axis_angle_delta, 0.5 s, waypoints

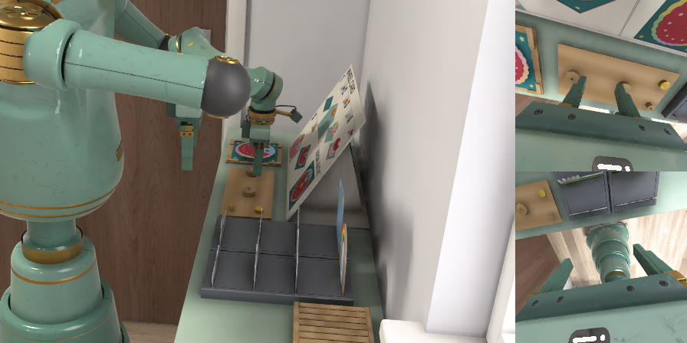R 285 17 221, 0 0 -100, 0 -100 0, 110. L 432 309 63, -1 1 -100, -5 -100 -1, 53. Base. Camera 387 -1323 817, 3 90 -43, 100 0 5

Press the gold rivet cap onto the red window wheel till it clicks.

right position: 0.0 0.0 0.0
left position: 0.2 -14.2 -0.8; rotation: -0.36 -0.53 -0.76 0.4; gripper: 4.0
base: 0.0 0.0 0.0
